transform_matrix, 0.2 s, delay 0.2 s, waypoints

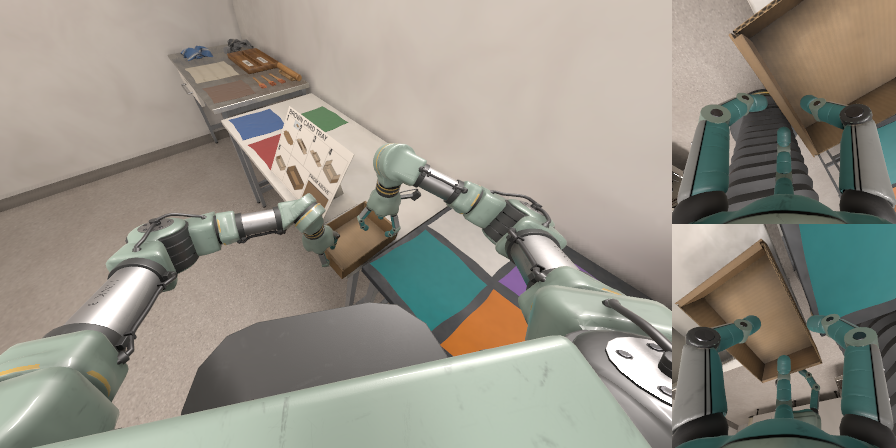R 494 -217 948, 0 0 -100, -87 50 0, 60, tips 0 -38 147, 33 19 147, -33 19 146. L 476 -44 863, 10 -17 -98, 47 -86 20, 44, tips 0 30 146, 26 -15 147, -26 -15 147. Base. Head -10 52. Camera 101 -14 1500, 60 -11 -79, -17 -98 0
right matrix: -0.498 -0.867 0.003 0.494 -0.867 0.498 0.000 -0.217 -0.002 -0.003 -1.000 0.948; gripper: 0.060; thumb: 0.000 -0.038 0.147; index: 0.033 0.019 0.147; middle: -0.033 0.019 0.146
left matrix: 0.876 0.473 0.095 0.476 0.483 -0.859 -0.172 -0.044 0.000 0.196 -0.981 0.863; gripper: 0.044; thumb: 0.000 0.030 0.146; index: 0.026 -0.015 0.147; middle: -0.026 -0.015 0.147
base: 0.000 0.000 0.000
head: -0.175 0.908

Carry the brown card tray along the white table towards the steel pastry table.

right matrix: -0.748 -0.663 0.000 0.458 -0.663 0.748 0.003 -0.222 -0.002 0.002 -1.000 0.965; thumb: 0.000 -0.038 0.146; index: 0.033 0.019 0.146
left matrix: 0.876 0.472 0.096 0.477 0.482 -0.859 -0.172 -0.045 0.001 0.197 -0.980 0.841; gripper: 0.021; thumb: 0.000 0.021 0.145; index: 0.016 -0.010 0.144; middle: -0.016 -0.010 0.144
head: -0.179 0.908
